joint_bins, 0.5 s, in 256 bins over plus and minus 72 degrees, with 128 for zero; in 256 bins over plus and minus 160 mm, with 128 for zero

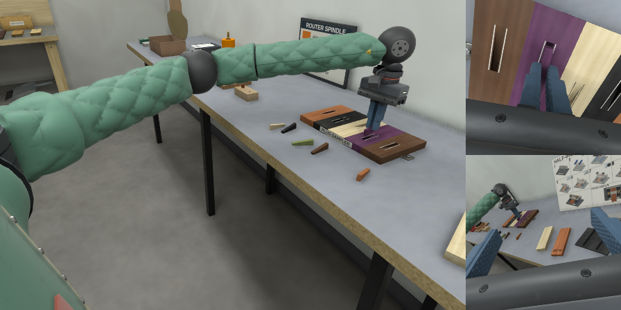R joints 14 46 44 133 -86 74 12, 537 -502 1114, 82 57 -7, 53 -80 -29, 110. L joints 91 29 -81 71 -90 101 -136, 947 164 879, -7 0 -100, -2 100 0, 8. Torso joints 458. Base. Camera 203 -282 1245, 46 73 -51, 84 -54 -1

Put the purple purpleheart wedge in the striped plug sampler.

128 128 128 128 128 128 128 255 127 128 128 127 128 128 121 0 128 128 128 128
